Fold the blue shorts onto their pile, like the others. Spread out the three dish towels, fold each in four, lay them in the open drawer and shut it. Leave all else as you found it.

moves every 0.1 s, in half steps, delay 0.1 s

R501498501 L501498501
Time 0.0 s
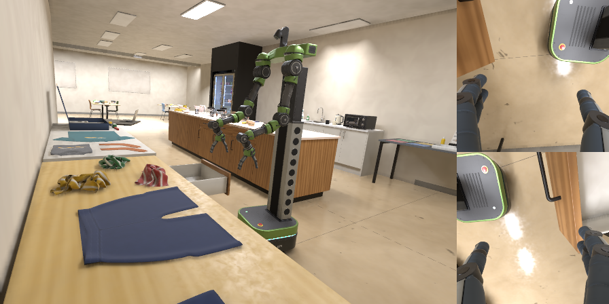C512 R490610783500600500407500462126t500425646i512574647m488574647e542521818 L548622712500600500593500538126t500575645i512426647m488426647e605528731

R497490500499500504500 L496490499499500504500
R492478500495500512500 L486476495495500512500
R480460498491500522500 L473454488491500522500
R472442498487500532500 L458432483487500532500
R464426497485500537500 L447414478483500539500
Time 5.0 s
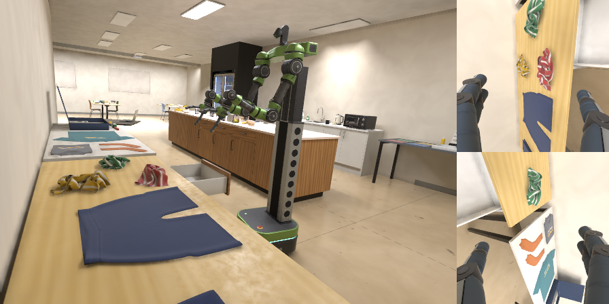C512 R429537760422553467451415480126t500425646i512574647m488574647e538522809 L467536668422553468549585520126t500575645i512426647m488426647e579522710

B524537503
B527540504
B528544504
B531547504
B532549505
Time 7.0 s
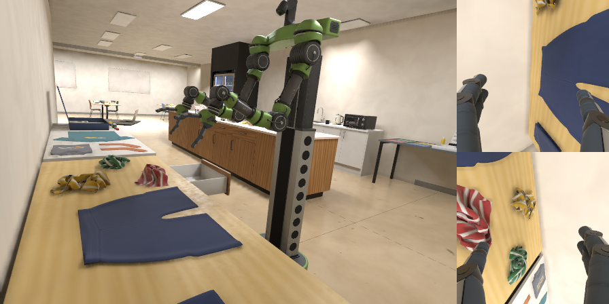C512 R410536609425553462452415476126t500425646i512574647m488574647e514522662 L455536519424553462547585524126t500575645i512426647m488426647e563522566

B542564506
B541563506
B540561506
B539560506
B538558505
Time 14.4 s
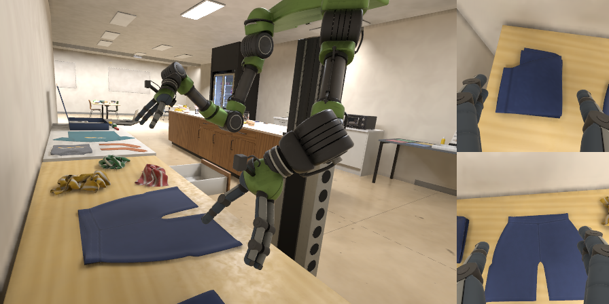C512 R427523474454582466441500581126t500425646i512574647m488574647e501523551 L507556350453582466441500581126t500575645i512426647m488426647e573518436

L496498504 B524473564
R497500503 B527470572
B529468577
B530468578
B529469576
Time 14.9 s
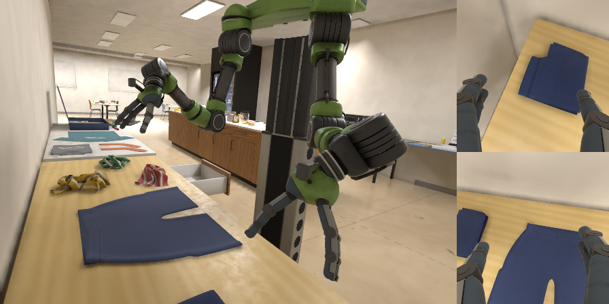C512 R425524446463582456424500565126t500425646i512574647m488574647e483523539 L532556344463582456424500565126t500575645i512426647m488426647e576518441

B527471572
B524473565
B520477555
B515482542
B510488528
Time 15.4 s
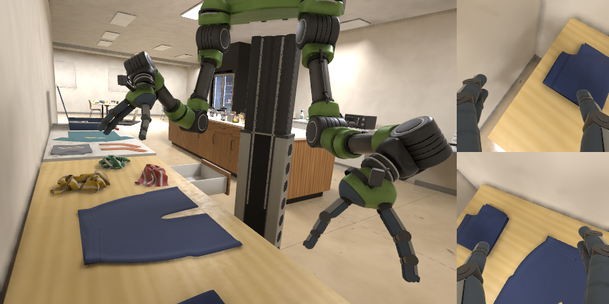C512 R431524417474582449411500546126t500425646i512574647m488574647e465523521 L559556343474582449411500546126t500575645i512426647m488426647e580518448

B504494513
hold
hold
hold
hold
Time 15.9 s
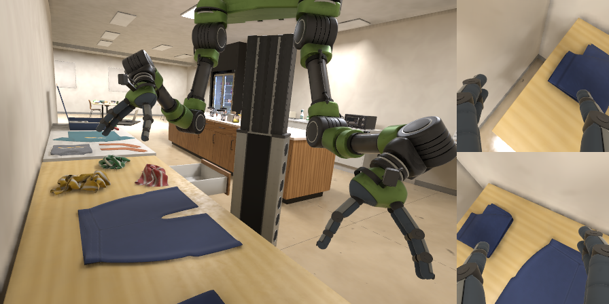C512 R433523414476582448410500543126t500425646i512574647m488574647e462523517 L563556344475582448410500543126t500575645i512426647m488426647e580518450

hold
hold
hold
hold
hold
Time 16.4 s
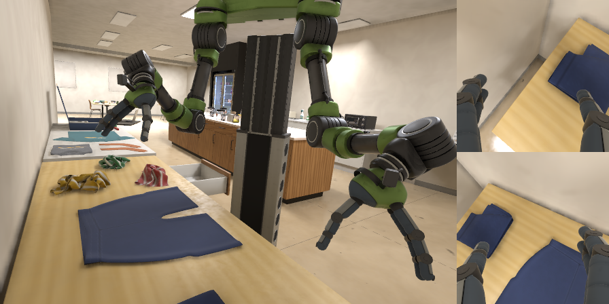C512 R433524413476582448410500543126t500425646i512574647m488574647e462523516 L563556343475582448410500543126t500575645i512426647m488426647e580518450

hold
hold
hold
hold
R499506504e499506499 L500506503e500506497
R500522503e499522499 L500520503e500522497
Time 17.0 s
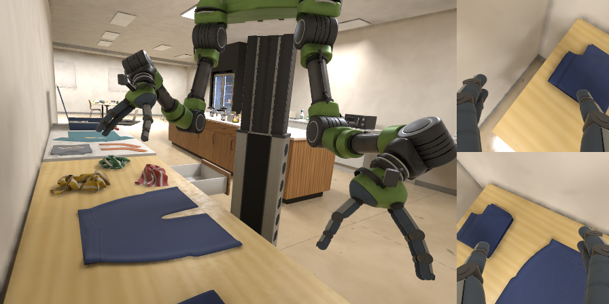C512 R433524413476582448410500543126t500425646i512574647m488574647e462523516 L563556343475582448410500543126t500575645i512426647m488426647e580518450

R500542503e500540500 L500540503e500540497
R500558503e500552500 L499556504e499552499
R500566503e501558501 L500564503e499556499
R500564503e501558501 L499564501e499556499
R499552504e498556496 L500552503e500556497
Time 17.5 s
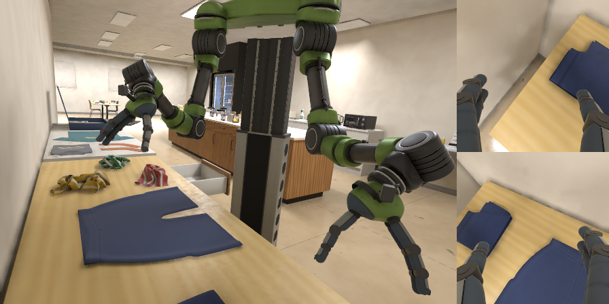C512 R433533413476582448410500543126t500425646i512574647m488574647e462533517 L563566343475582448410500543126t500575645i512426647m488426647e580527450

R499532504e497544492 L500532503e500544497
hold
hold
hold
R500500503
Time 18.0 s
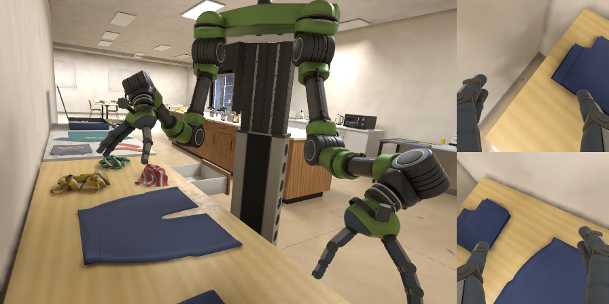C512 R433539413476582448410500543126t500425646i512574647m488574647e462538516 L563571343475582448410500543126t500575645i512426647m488426647e580533450

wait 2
R497506503501504499500t500502500i500499500m500499500 L491500519501502499500t500498501i500502501m500502501
R492512503501508499500t500507503i500495502m500495502 L480502539504504498500t500493503i500505502m500505502
R487524505503514494500t500503501i500498501m500498501 L465508568506508497500t500496501i500502501m500502501
R485532505503520494500t500511503i500491502m500491502 L456510590507510495500t500490503i500508502m500508502
R480538507504524493500t500499498i500499499m500499499 L448512604510512495500t500501498i500500499m500500499
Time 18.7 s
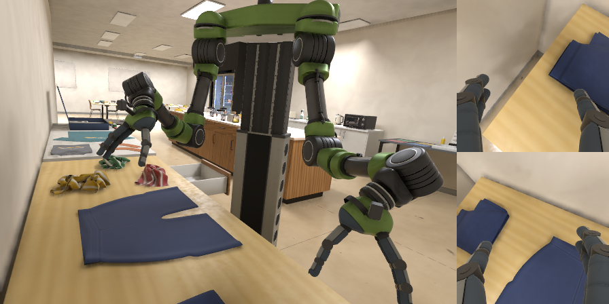C512 R432541413474583450412501547124t500430647i512571648m488571648e463539517 L560572349475583450411500545124t500570647i512429648m488429648e578536456

R479538505504526493500t500500498i500499499m500499499 L445512610511514494500t500500498i500501499m500501499
R479538505504526490500t500499497i500500498m500500498 L444512611511514494500i500500498m500500498
R480540504504526490500t500502499i500498499m500498499 L444514611511514494500t500498499i500506499m500506499
R480540504505524491500t500504499i500497499m500497499 L444514611511514494500t500496499i500503499m500503499
R480540504504524493500t500505500i500496500m500496500 L444514611511514494500t500496500i500504500m500504500
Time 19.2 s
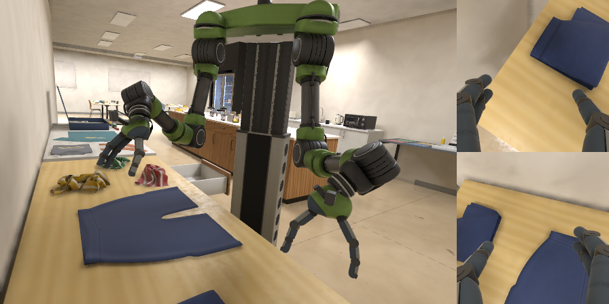C512 R428549414472586457421505561116t500433645i512566647m488566647e463539519 L550575371475587458415501553115t500567646i512435647m488435647e574541471

R480540504504524493500t500505500i500495500m500495500 L444512611511514494500t500496500i500504500m500504500
R480540504504526493500t500506500i500495500m500495500 L445512613513514495500t500495500i500505500m500505500
R479540505504526493500t500505500i500495500m500495500 L445512613511514497500i500504500m500504500
R480540504504526493500t500505500i500495500m500495500 L444514611511514497500t500496500i500505500m500505500
R482540505505526491500t500505500i500495500m500495500 L444514611510514495500t500495500i500505500m500505500
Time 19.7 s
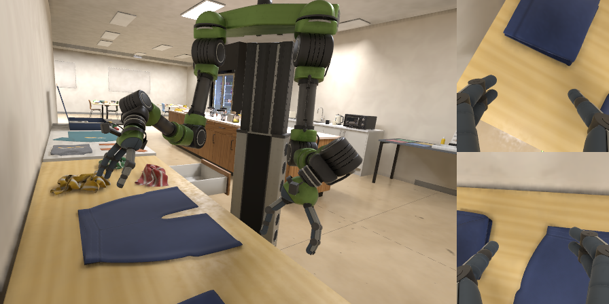C512 R424557415470589465433506574100t500441645i512559647m488559647e464540520 L539578392475591467420500560102t500560646i512441647m488441647e573543486

R482540505505524491500t500506500i500495500m500495500 L444514611511514494500i500505500m500505500
R480540504505524491500t500506500i500495500m500495500 L445514610511514494500t500495500i500505500m500505500
R480538504504524493500t500506500i500495500m500495500 L445514610513514495500t500495500i500505500m500505500
R480540504504526493500t500505500i500495500m500495500 L445514610513514495500t500495500i500505500m500505500
R480538504504526493500t500506500i500495500m500495500 L445514613513514495500t500495500i500505500m500505500
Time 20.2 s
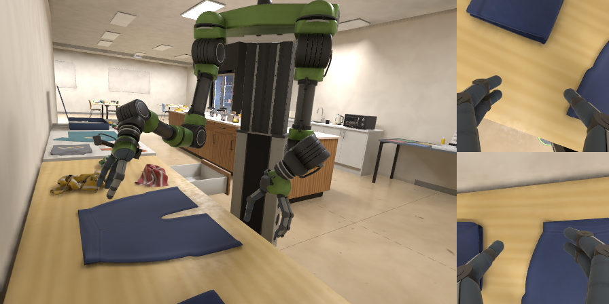C512 R420564415470591473445507583086t500449645i512552647m488552647e464540520 L529580412476594475426499567089t500554646i512448647m488448647e574544497

R480540504504526493500i500495500m500495500 L445512613510514495500t500495500i500505500m500505500
R480542504505524491500t500505500i500495500m500495500 L448516610511514494500t500495500i500505500m500505500
R478554504507520490500t500504500i500495500m500495500 L453526601512512492500t500495500i500505500m500505500
R478570504507514487500t500505500i500495500m500495500 L461540589514508488500t500495500i500505500m500505500
R475590504509506484500t500505500i500495500m500495500 L471556576515504484500t500495500i500505500m500505500
